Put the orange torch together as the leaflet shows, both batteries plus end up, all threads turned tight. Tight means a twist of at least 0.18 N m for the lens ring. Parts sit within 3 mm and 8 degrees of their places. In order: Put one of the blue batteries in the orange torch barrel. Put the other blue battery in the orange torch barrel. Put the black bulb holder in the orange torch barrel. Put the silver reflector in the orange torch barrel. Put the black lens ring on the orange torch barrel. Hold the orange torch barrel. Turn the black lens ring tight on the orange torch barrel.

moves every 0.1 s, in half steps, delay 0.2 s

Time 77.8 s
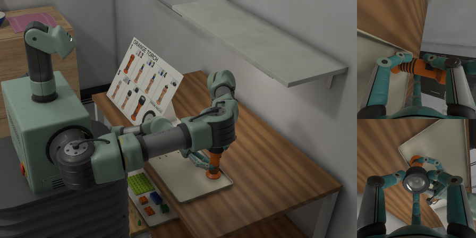C533 R546734562501600500417501555052t500466646i529516646m470517646e535669492 L546757565584531456547417532036t500524645i519492644m471484646e428755596

R498498498502582500500 Lt499494498
R498498498500606500500t500511497i490493497m512491496 Lt499494498
R498498498500606500500t500504499i496498499m504497499 Lt499494498
R498498500500590500500t500499500i501500500m499500500 Lt499494498
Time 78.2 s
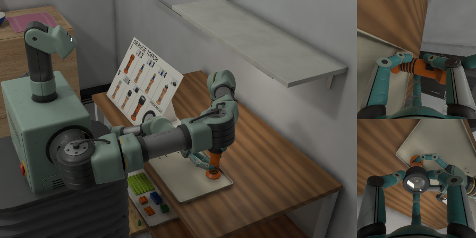C533 R545734562501600500443500582052t500466646i529516646m470517646e535671492 L546757565584531456547417532036t500524645i519492644m471485646e428755596

R498498498500572500500t500498500i502501500m498501500 Lt499494498
R498498498500560500500t500497500i503502500m497501500 Lt499493498
R498498498500554500500t500496500i503502500m497501500 Lt499493497
R498498500500558500500t500494500i505503500m495503500 Lt499494497
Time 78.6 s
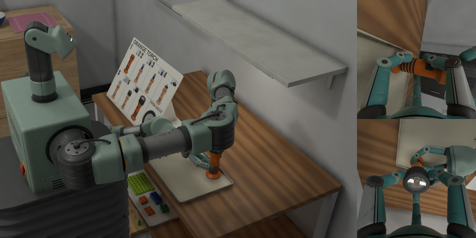C533 R545734562501600500483501599057t500464646i531517646m467519646e535672492 L546757565584531456547417532036t500524645i519492644m471485646e428755596

R498498500500582500500m497502500 Lt499494497
R498498500500602500500i503502500 Lt499494498
R498498498500576500500 Lt499494498
R498498498500530500500 Lt499494498
